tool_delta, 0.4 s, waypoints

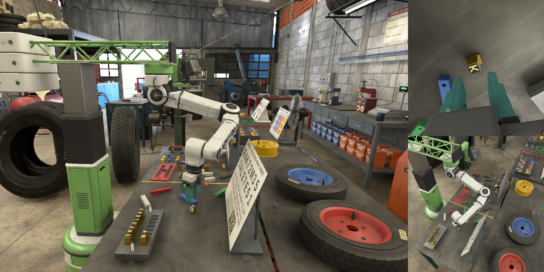R -48 510 932, -8 99 6, -53 1 -85, 32. Base. Camera 588, 0 25 97, 100 -1 0

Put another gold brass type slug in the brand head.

R502497511498511483500 B500500500
